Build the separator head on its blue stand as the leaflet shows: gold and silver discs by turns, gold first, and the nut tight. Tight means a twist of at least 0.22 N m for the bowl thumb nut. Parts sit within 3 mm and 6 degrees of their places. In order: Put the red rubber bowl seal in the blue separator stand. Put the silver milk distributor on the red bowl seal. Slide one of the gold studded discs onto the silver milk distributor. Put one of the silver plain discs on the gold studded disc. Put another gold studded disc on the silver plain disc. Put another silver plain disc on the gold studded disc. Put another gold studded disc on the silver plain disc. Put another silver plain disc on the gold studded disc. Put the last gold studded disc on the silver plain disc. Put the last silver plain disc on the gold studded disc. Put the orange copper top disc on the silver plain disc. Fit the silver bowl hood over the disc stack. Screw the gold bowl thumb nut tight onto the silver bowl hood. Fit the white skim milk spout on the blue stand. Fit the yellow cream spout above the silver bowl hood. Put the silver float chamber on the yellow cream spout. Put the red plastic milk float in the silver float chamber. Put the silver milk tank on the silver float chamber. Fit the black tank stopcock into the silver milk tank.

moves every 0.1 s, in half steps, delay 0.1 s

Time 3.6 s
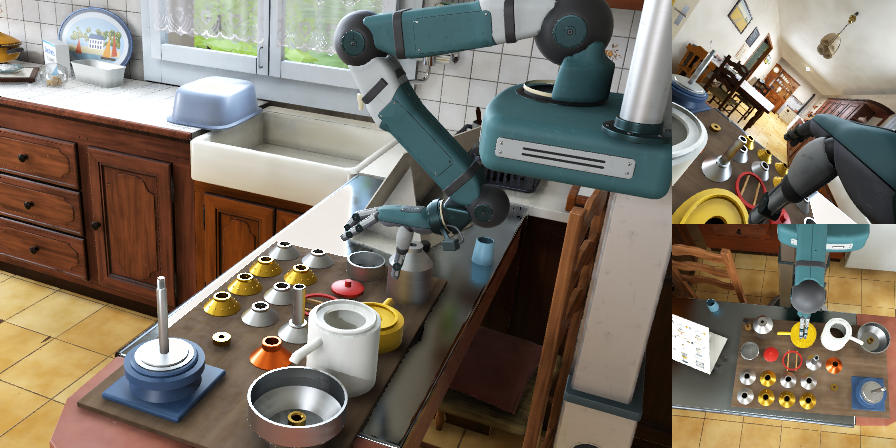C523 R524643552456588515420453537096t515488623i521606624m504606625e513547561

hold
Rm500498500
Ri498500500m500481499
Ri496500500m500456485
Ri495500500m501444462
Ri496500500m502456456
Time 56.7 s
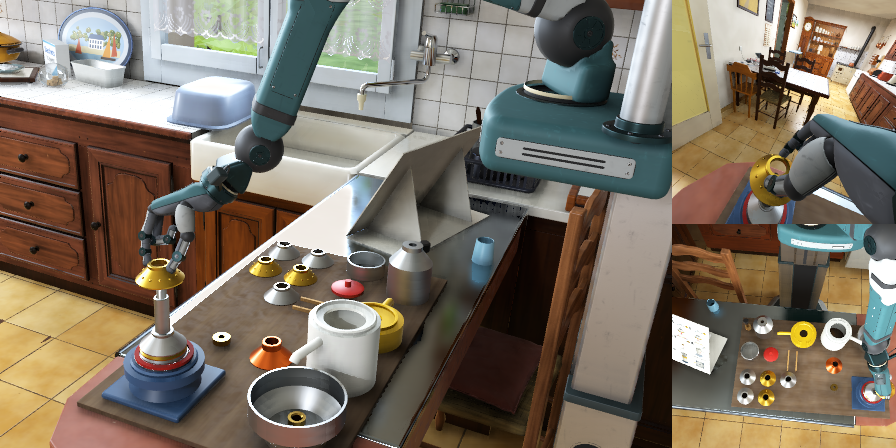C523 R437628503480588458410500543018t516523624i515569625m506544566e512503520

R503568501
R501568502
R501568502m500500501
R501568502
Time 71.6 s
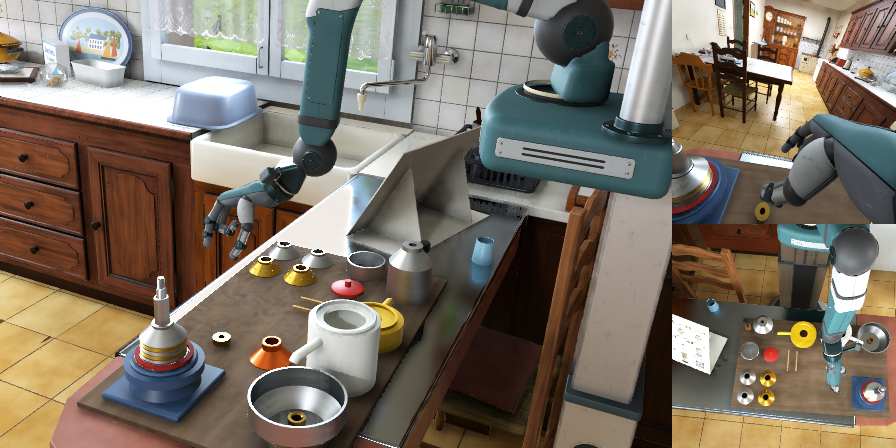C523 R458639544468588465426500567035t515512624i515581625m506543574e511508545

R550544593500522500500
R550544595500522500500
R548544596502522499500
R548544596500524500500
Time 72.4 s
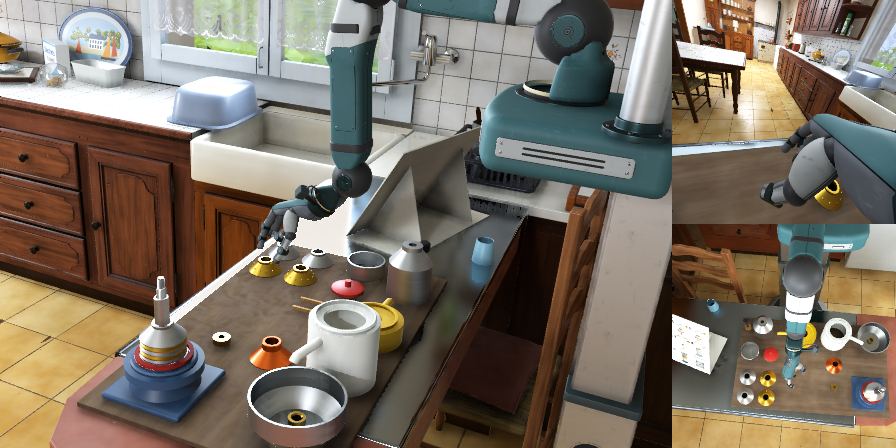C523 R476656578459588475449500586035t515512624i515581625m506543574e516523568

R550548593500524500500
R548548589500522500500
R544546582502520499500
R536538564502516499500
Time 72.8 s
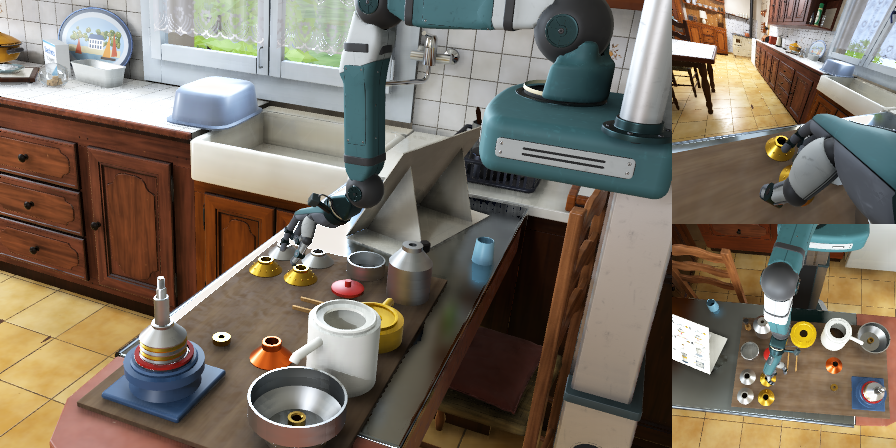C523 R485666597456588482463500593035t515512624i515581625m506543574e522533580

R526526546500512500500
R515514527
hold
hold
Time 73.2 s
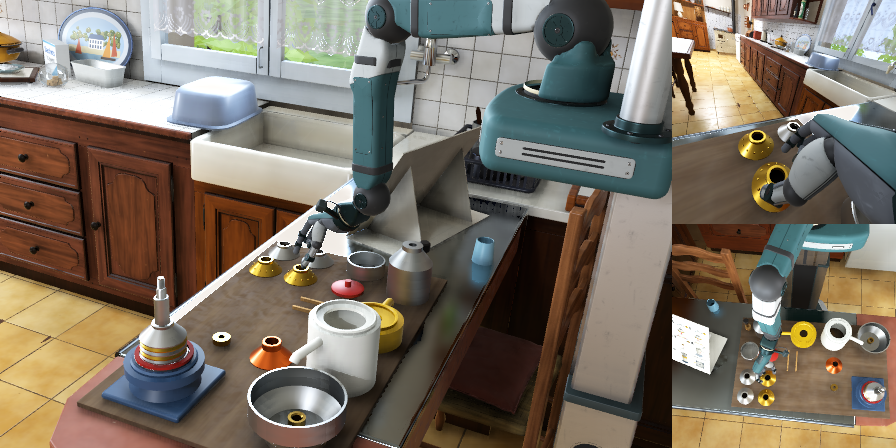C523 R490672606455588486471500596035t515512624i515581625m506543574e527539585

hold
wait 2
R500512500t500506500i500495500
R500526500
R500534500t500506500i500495500
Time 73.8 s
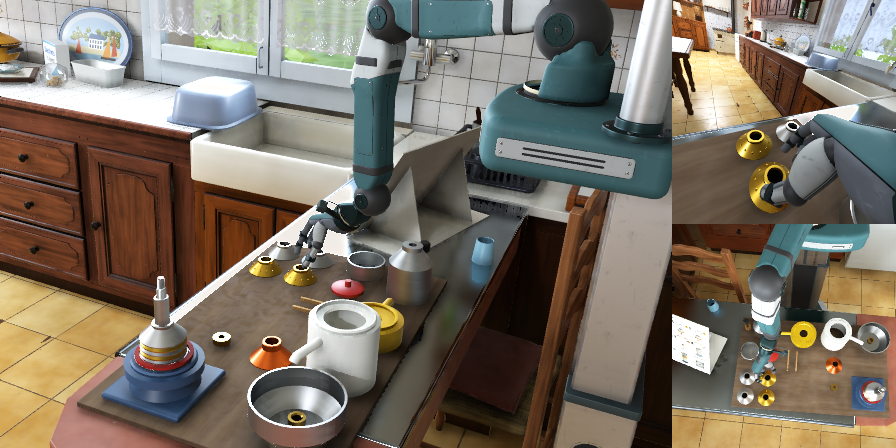C523 R490673607455588486471500596034t515513624i515581625m506543574e527540585

R501530502t500504500i500495500
R501518502t500504500i500495500
Ri500495500
Rt500504500i500496500
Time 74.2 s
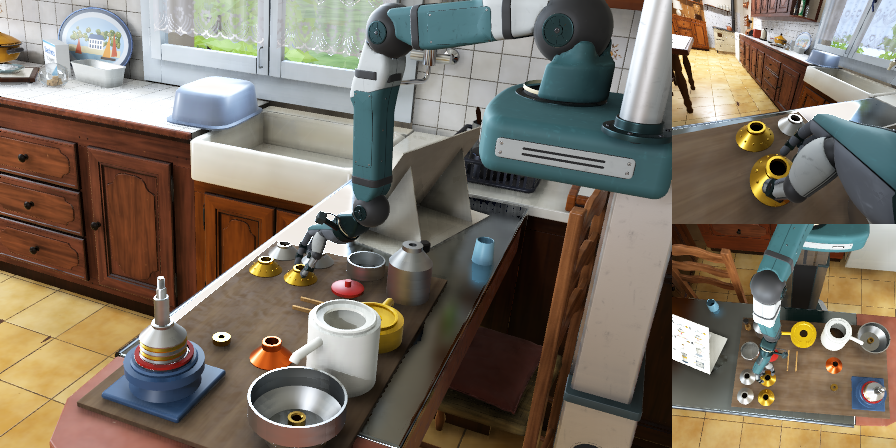C523 R490679607455588486471500596025t515519624i515574625m506543574e528546585

Rt500504500i500496500
R500500500t500504500i500496500
Rt499500500i499500500
Rt500503499i500496499m500500499
Rt501507498i501492498m500500497
Rt501509498i501491498
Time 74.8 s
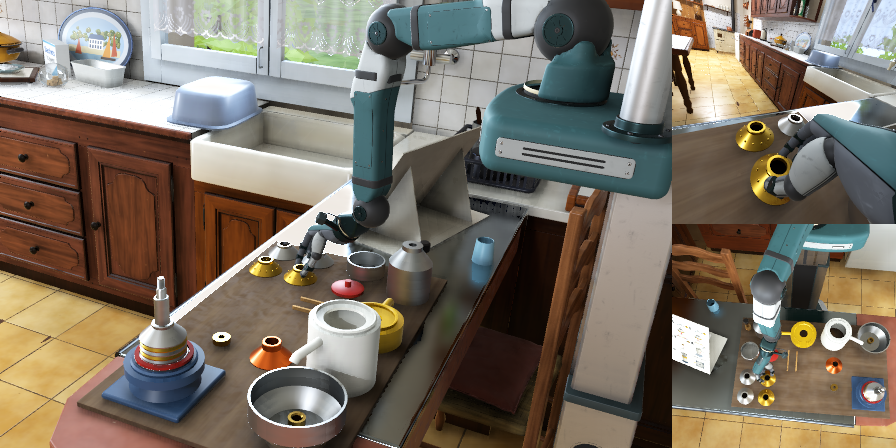C523 R490679607455588486471500596019t515523624i515570625m506543572e528546585

Rt501509498i501491498m500500497
Rm500500497
Rt500509498m500500497
R500498500i501491498m500500497
R500490500i501490498m500500497
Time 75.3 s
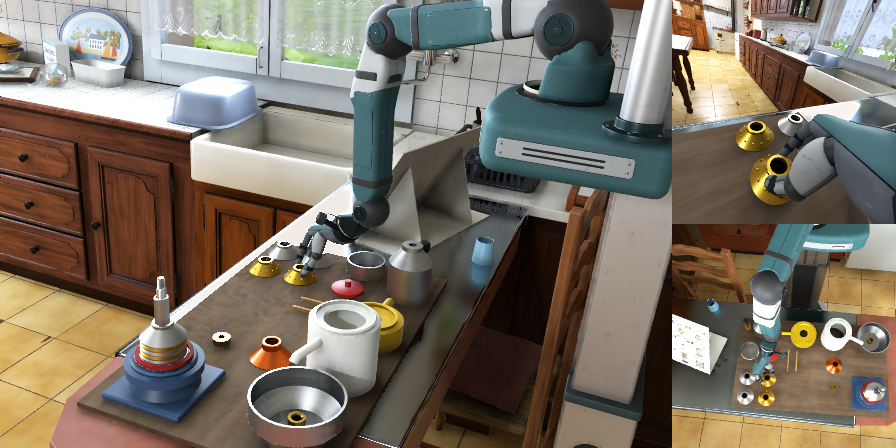C523 R490679607455588486471500596018t515524624i515570625m506544569e528546585

R499478496500498500500m500500497
R489460480500494500500m500500497
R479444461500490500500
R467436439500484500500m500501498
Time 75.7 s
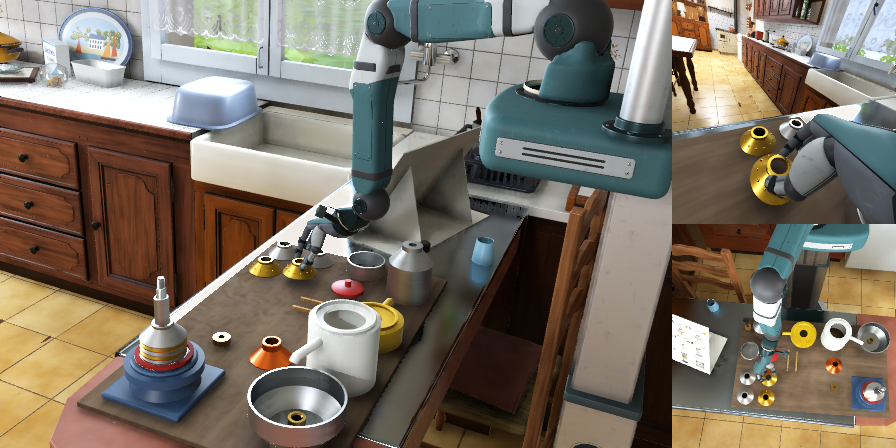C523 R489673605455588486469500595018t515524624i515569625m506544565e527542585

R458434423500480500500
R454436412500478500500
R451438409498478501500
R450440407498476501500
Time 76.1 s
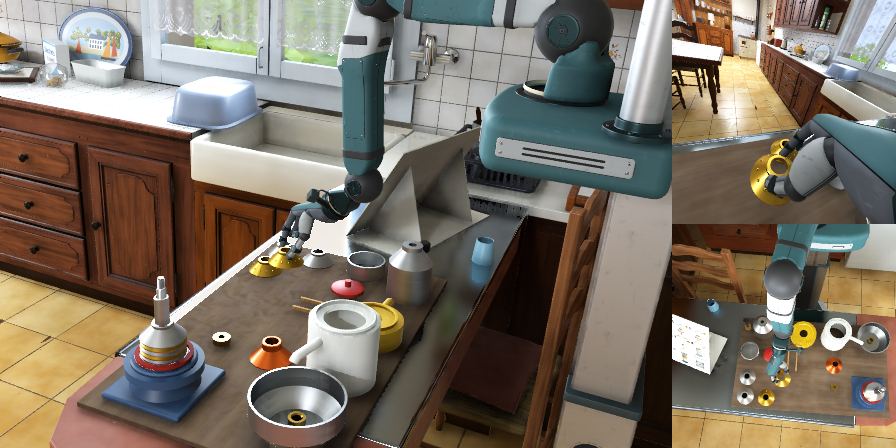C523 R481659589458588480456500590018t515524624i515569625m506545564e520528576

R450444407500476500500
R450444405500476500500
R450444405498476501500
R450444405498476501500
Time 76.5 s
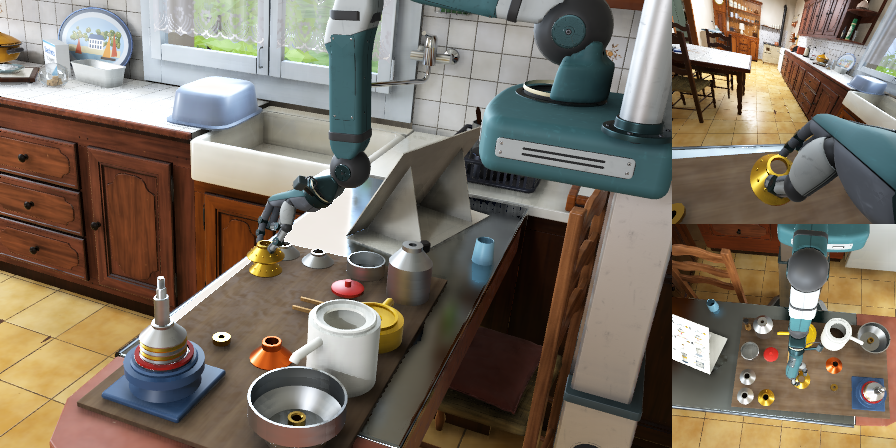C523 R471646569462588472441500580018t515524624i515569625m506545564e514514560

R450446405500476500500
R450446405500478500500
R449446403498478501500
R451448402498478501500
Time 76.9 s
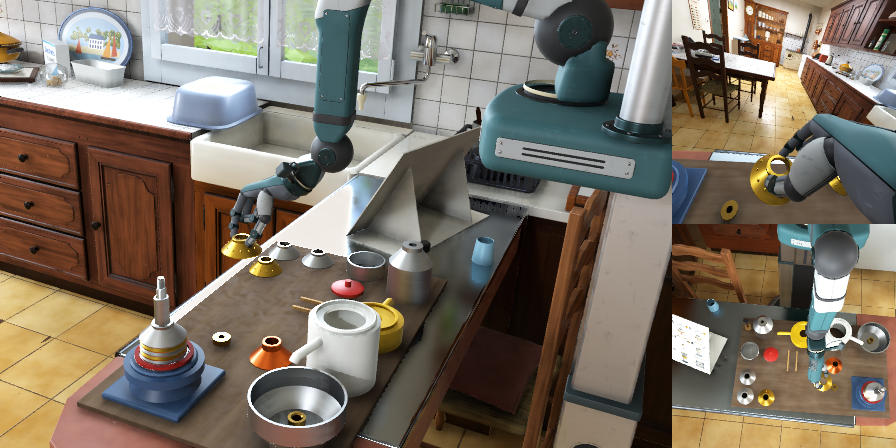C523 R462637552467588467430500571018t515524624i515569625m506545564e513506550

R451450402500478500500
R450454401500478500500
R448458399500478500500
R447466397500480500500
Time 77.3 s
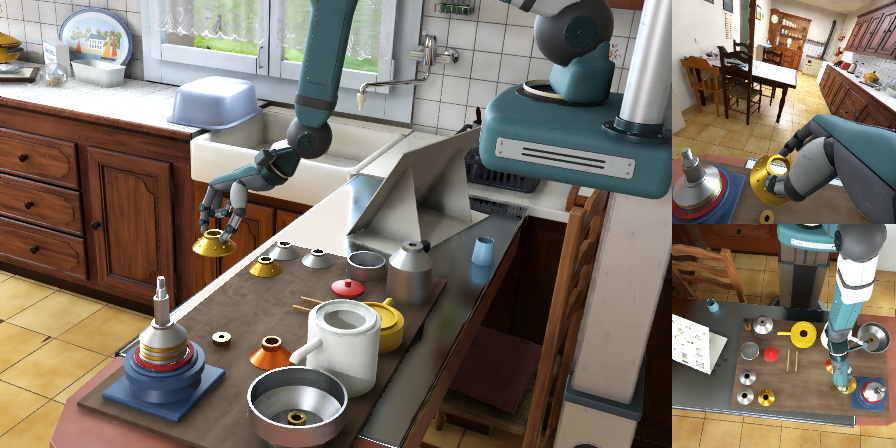C523 R452627533472588463420500559018t515524624i515569625m506545564e514498537

R447474395499480498500
R447486397498480501500
R451498402498482501500
R462508424500486500500
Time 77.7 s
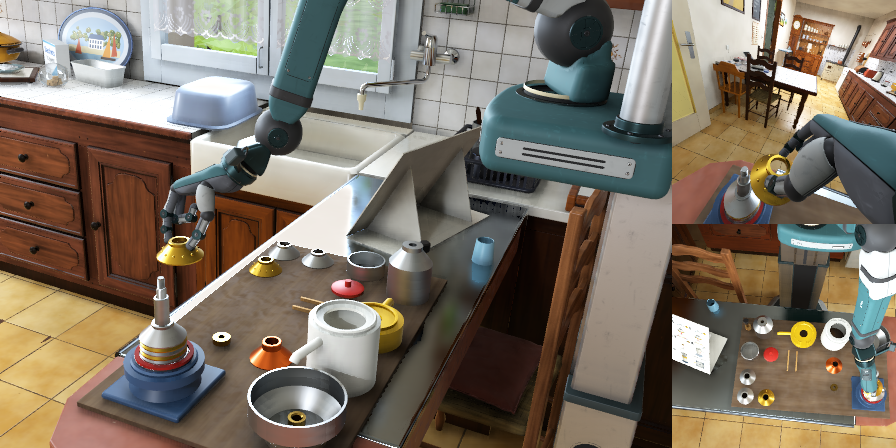C523 R442623512478588459412500548018t515524624i515569625m506545564e515496526

R474510447500490500500
R487506473
hold
hold
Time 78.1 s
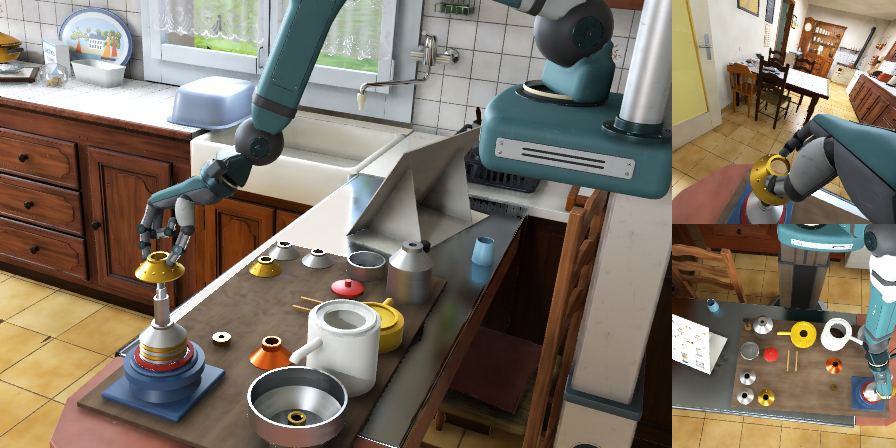C523 R437624503481589458409500542018t515524624i515569625m506545564e513500520

hold
R502516499
R502536499
R502556499
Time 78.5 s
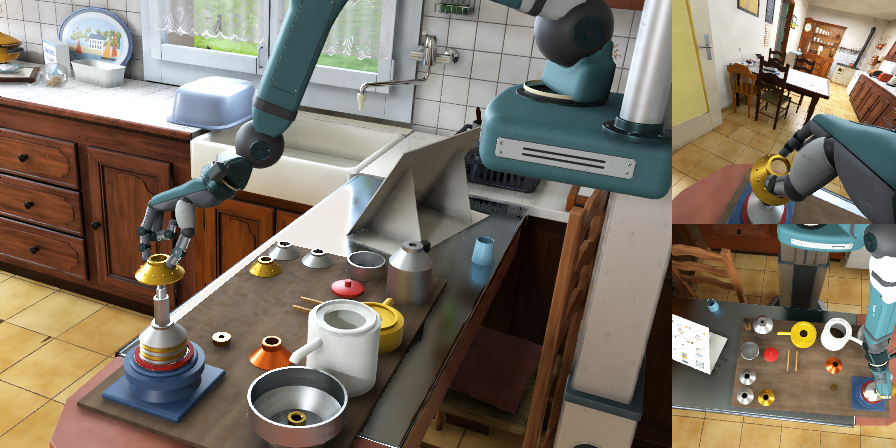C523 R437626502480588458409500542018t515524624i515569625m506545564e513501520

R500566500
R502574499
R503574501
R501566502
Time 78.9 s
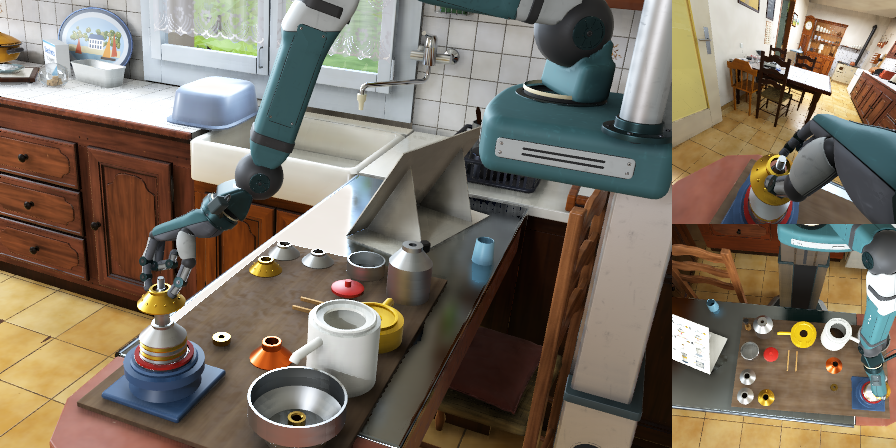C523 R437640502481588458409500542018t515524624i515569625m506545564e509512519

R501556502
R501542502
R501528502
R501512502
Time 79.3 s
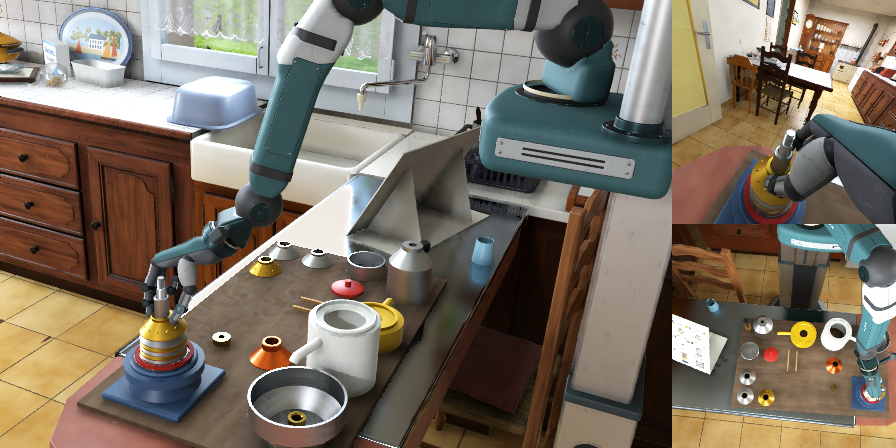C523 R437651502480588458409500542018t515524624i515569625m506545564e507523519

hold
hold
hold
Rt500507499i501493499m500500499
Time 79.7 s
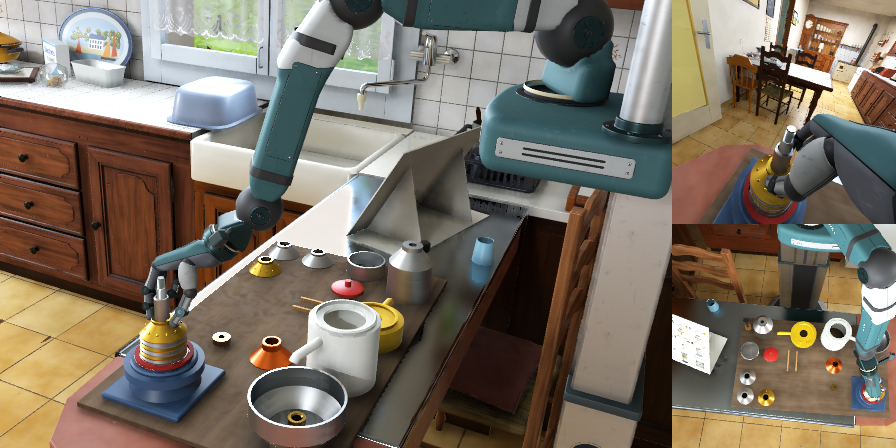C523 R437651502480588458409500542018t515524624i515569625m506545564e507525519

Rt500502500i500498500
Rt500499500i500501500m500500501
Rt500497500i500503500m500500501
Rt500496500i500504500
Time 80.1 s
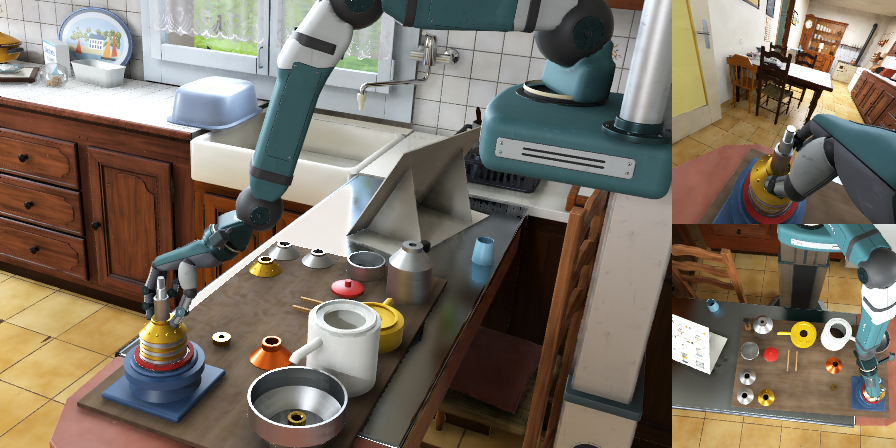C523 R437651502480588458409500542020t515522624i515571625m506545564e507525519

hold
Ri500503500m500499502
Rt500498500i500503500m500499505
Rm500499507
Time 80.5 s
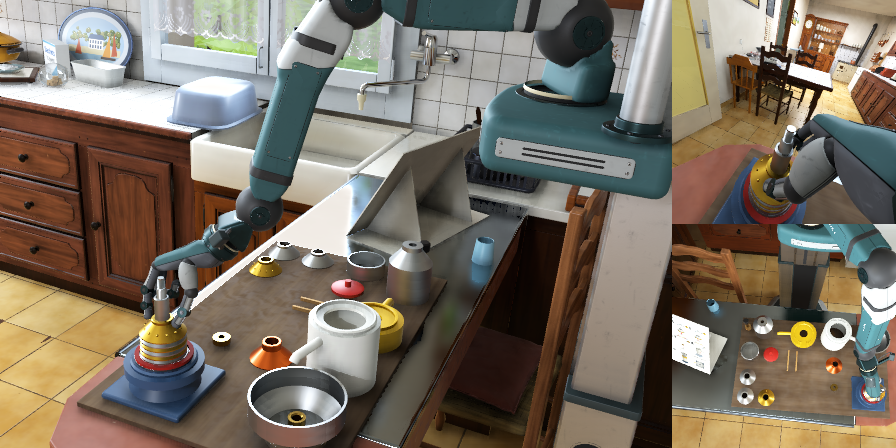C523 R437651502480588458409500542025t515519624i515574625m506544565e507525519

Rm500500506
Rm500500505
hold
Rm500500502
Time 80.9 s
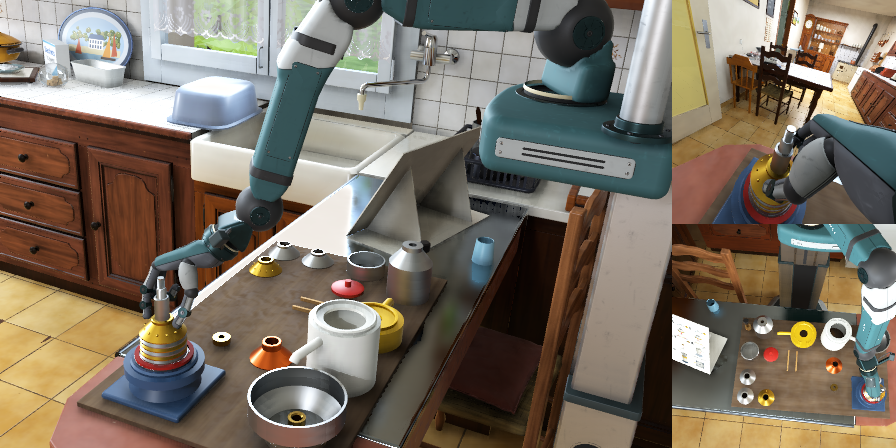C523 R437651502480588458409500542027t515518624i515576625m506543573e507525519

Rt500499500
Rm500500501
R500498500t500494500i500505500
R500482500
R500462500
R500434500i500502500
R501414502
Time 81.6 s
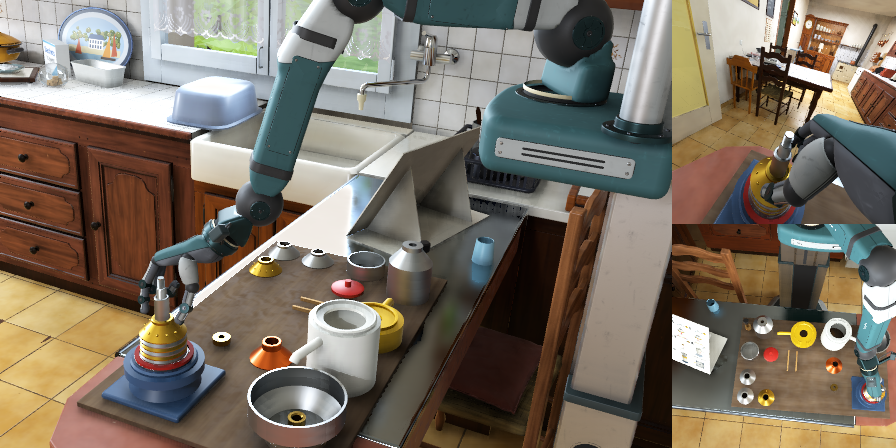C523 R437648502480588458409500542034t515513624i515581625m506543574e507521519

R502406506
R506414513500502500500
R520438535500506500500
R533464561499512498500
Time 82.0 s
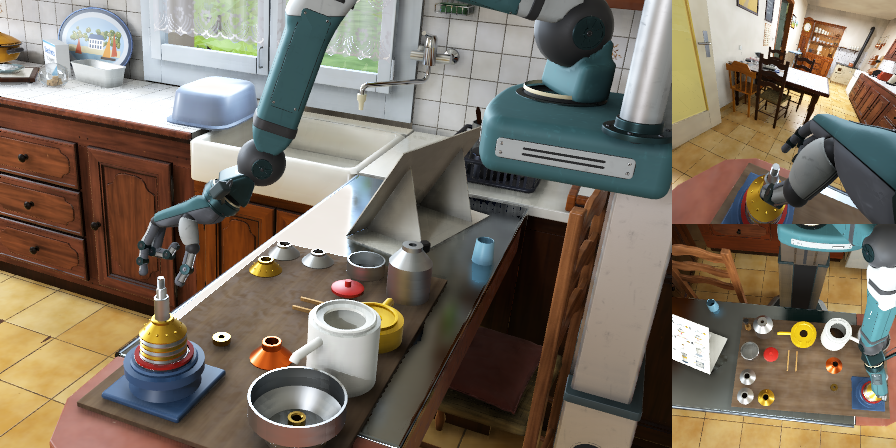C523 R438629505479588458410500544035t515512624i515581625m506543574e512502522

R542492583499516498500
R546510594500518500500
R549524598500518500500
R548530596500520500500
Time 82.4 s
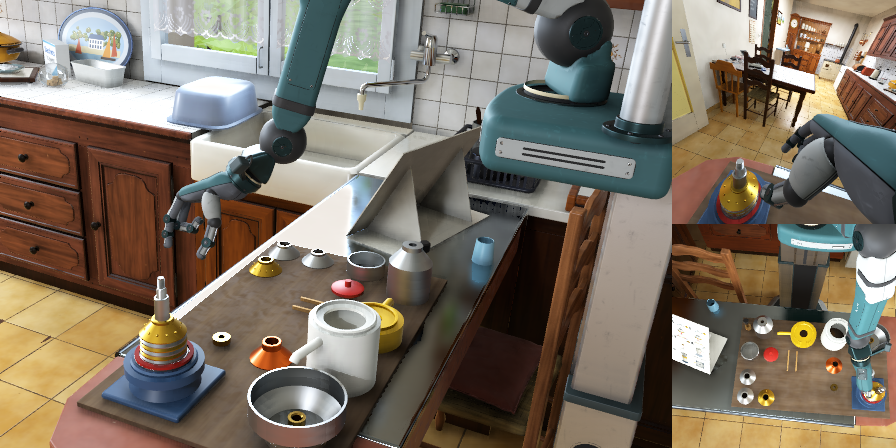C523 R447627521475588460415500553035t515512624i515581625m506543574e513499531

R548534596500520500500
R548534596500520500500
R546534596500520500500
R549538598500522500500
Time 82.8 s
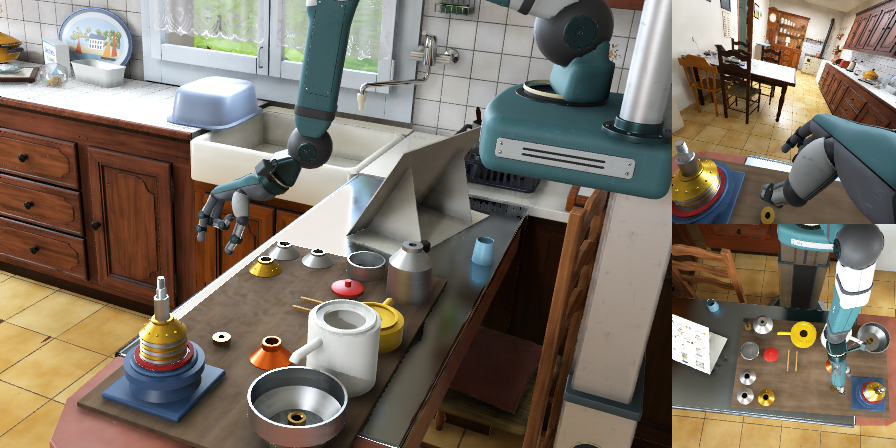C523 R455633538470588463423500563035t515512624i515581625m506543574e512502539

R547538598500522500500
R549538598500522500500
R549536598502522499500
R549536598500524500500
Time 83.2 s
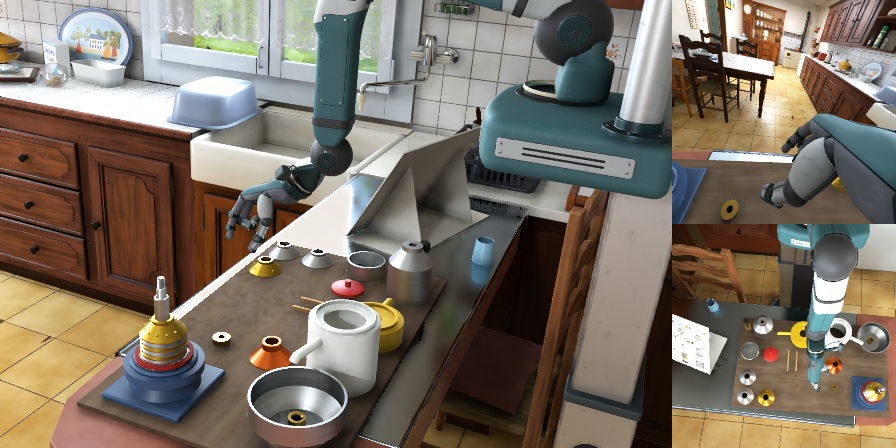C523 R466642560464588469435500576035t515512624i515581625m506543574e513510555

R549536598500524500500
R548536596500524500500
R548536596502524499500
R549538598502524499500
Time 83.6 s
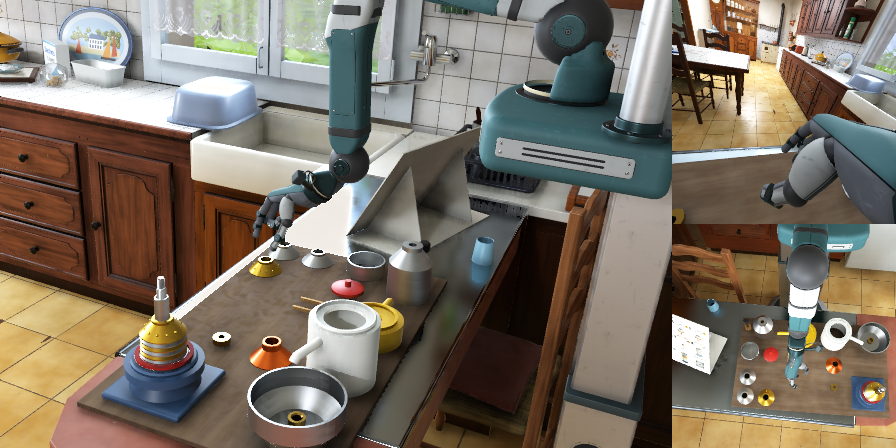C523 R474648576460588475447500585035t515512624i515581625m506543574e516515565

R549538598502524499500
R550540595500524500500
R550540595500524500500
R550542595500522500500
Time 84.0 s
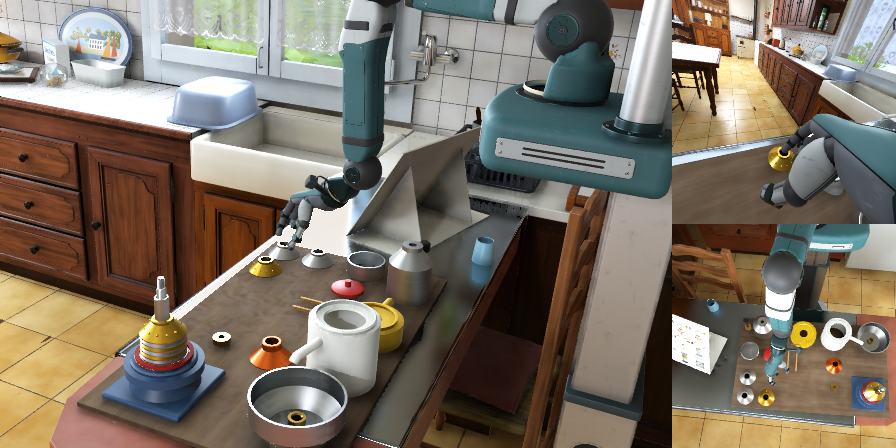C523 R483656595457588482461500592035t515512624i515581625m506543574e522523578

R548542594502522499500
R548542594502522499500
R546540590500520500500
R546540582500518500500
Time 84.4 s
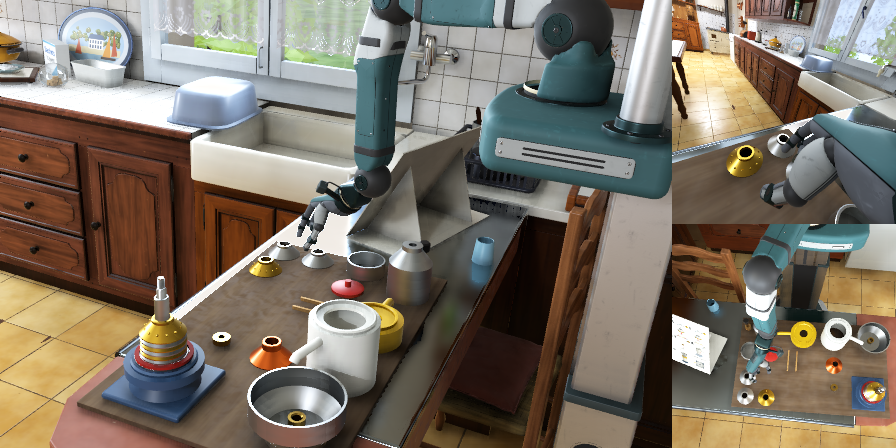C523 R492665614454588489476500597035t515512624i515581625m506543574e530532589

R536532566502514499500
R528524548502510499500
R515510527
R508504510500502500500
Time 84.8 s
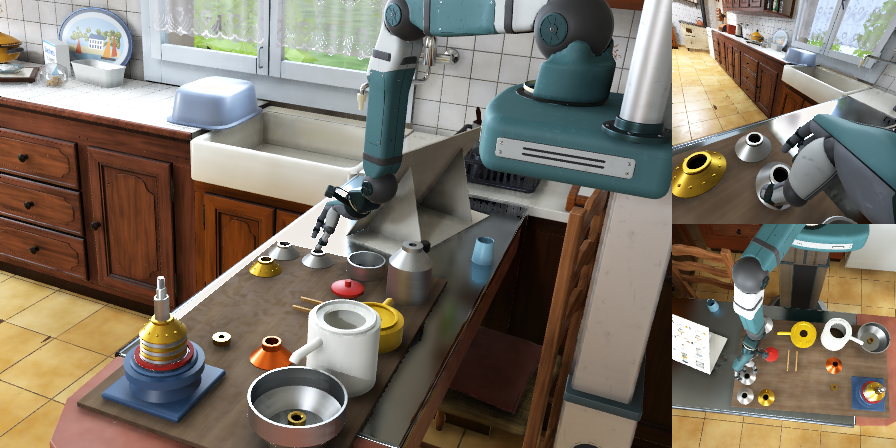C523 R499672628453588494487500599035t515512624i515581625m506543574e537539595

hold
hold
R503512501t500506500i500495500
R503526501
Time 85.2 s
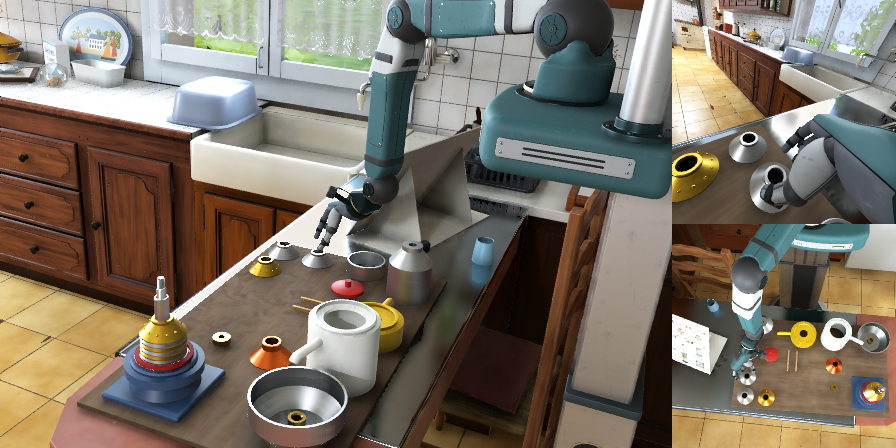C523 R500672629453588494488500599035t515512624i515581625m506543574e538540595

R502534499i500495500
R500530500t500504500i500495500
R500518500t500503500i500495500
Rt500503500i500495500
